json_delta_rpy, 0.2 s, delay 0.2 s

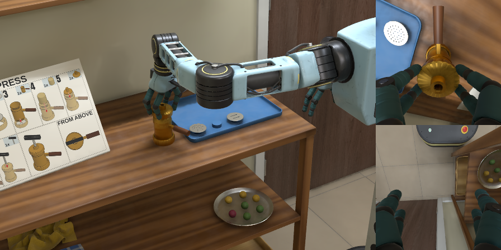R 406 -63 -26, 0 0 -100, 0 100 0, 112, tips 19 -66 131, 19 66 131, -19 66 131, -19 -66 131. L 425 534 117, 13 7 -99, -43 90 1, 51, tips 19 33 130, 19 -34 131, -19 -34 131, -19 34 131. Base. Camera -991 1034 948, 79 -33 -51, -41 -91 -5

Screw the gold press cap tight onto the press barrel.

{"left": {"position": {"x": 0.5, "y": -0.2, "z": -3.2}, "rotation": {"roll": -1.5, "pitch": 2.9, "yaw": 0.0}, "grip": 0.32, "index": {"index_x": 1.0, "index_y": -0.1, "index_z": -0.2}, "middle": {"middle_x": 1.0, "middle_y": -0.1, "middle_z": -1.0}, "ring": {"ring_x": 1.0, "ring_y": -0.1, "ring_z": -0.1}}}
